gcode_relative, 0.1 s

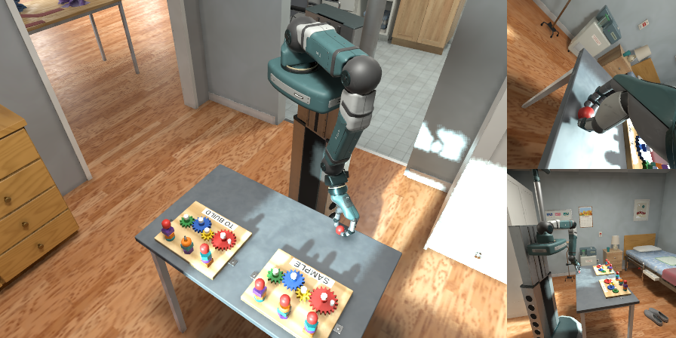R 162 389 22, 20 0 -98, 1 100 0, 24, tips 15 23 125, 22 62 126, 4 63 126. Base. Camera 852 863 1020, -42 -61 -67, -82 57 -2

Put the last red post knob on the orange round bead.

G91 G1 X0.0 Y0.0 Z0.0 A0.0 B0.0 C0.0 S9.2
M100 (thumb) -0.2 6.9 -0.9
M100 (index) -0.9 -5.3 -1.0
M100 (middle) 0.0 1.7 -0.8
